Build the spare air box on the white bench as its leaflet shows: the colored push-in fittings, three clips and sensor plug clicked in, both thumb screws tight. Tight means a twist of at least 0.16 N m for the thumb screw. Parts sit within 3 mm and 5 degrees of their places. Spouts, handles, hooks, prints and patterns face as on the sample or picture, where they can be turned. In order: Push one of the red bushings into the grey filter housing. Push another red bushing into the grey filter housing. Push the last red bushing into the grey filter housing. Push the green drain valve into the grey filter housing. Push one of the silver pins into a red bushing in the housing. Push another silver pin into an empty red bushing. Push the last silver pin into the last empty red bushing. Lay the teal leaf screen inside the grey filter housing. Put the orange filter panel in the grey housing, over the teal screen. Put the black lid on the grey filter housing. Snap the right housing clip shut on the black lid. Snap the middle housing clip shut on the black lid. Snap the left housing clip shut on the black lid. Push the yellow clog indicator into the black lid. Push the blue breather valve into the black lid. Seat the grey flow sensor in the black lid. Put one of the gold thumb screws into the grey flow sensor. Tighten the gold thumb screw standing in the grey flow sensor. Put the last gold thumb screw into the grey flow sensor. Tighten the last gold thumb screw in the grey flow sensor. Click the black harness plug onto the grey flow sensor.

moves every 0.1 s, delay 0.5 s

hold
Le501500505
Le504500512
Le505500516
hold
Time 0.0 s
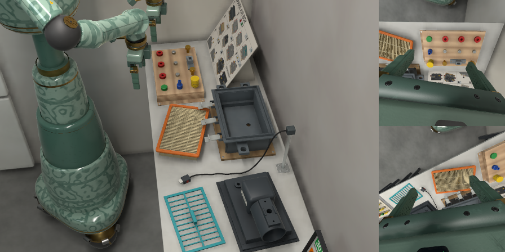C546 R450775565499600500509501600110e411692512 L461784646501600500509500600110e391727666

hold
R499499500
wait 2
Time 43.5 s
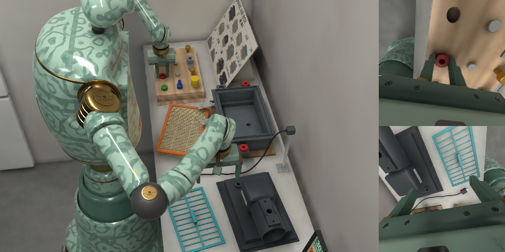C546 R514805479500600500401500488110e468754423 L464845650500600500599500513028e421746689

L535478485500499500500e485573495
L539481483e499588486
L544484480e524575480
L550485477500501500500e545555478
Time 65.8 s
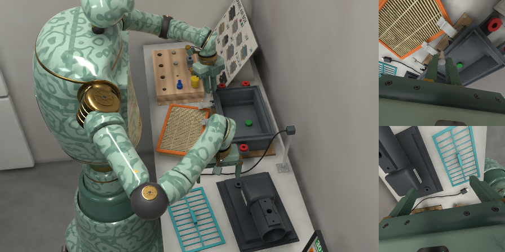C546 R514805479500600500401500488110e468754423 L517815584509599486584500554016e472786650

L527505451e513496446
L526505451499501499500
L526505452500501499500
L522508460500501499500
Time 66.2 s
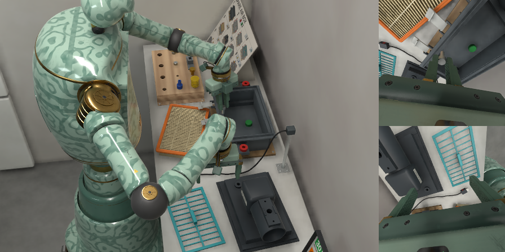C546 R514805479500600500401500488110e468754423 L528817563509599486585500552016e482787628

L514513476
L506514491
L502509499
hold
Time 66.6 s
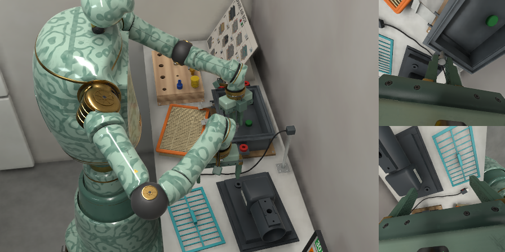C546 R514805479500600500401500488110e468754423 L538818545509599487586499551016e488782605

L500501501499500500500
hold
hold
L499503500500500501500
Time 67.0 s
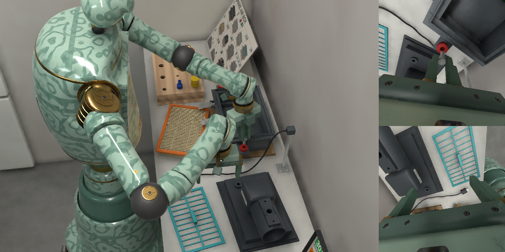C546 R514805479500600500401500488110e468754423 L542823538509599486586499551016e488781598

L499507500
L499509500
L499511500
L499513500
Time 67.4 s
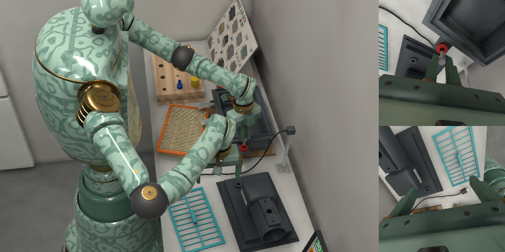C546 R514805479500600500401500488110e468754423 L542823538509598486586499551016e488781598

L499515500
L499520500
L499522500
L499520501
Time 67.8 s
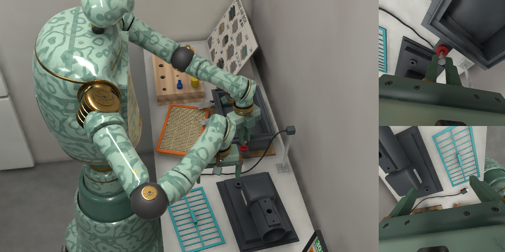C546 R514805479500600500401500488110e468754423 L541827538509599486586500551016e487782598

L499516501
L499517501
L499516501
L499511501
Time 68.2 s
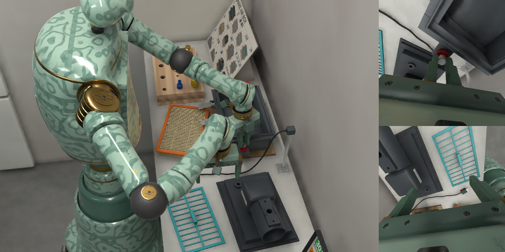C546 R514805479500600500401500488110e468754423 L542832538509599485586500551017e486783597

L499507501
L499503501
L499499501
hold
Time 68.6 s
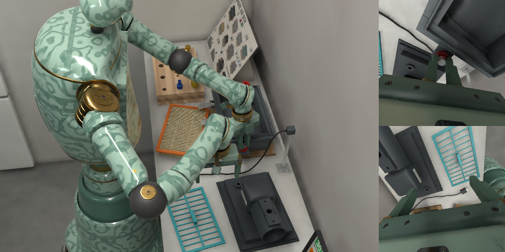C546 R513805479500600500401500488110e468754423 L542833538510598485586499550016e486784597

hold
hold
hold
L499499501500500501510
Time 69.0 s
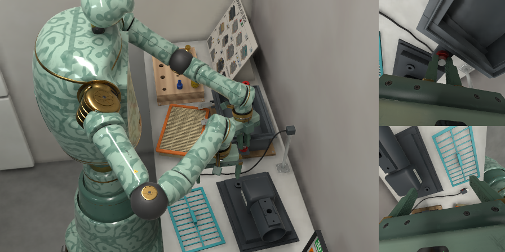C546 R514805479500600500401500488110e468754423 L542833538509599485586500551016e486784597

L499499501500500501508
hold
hold
hold
hold
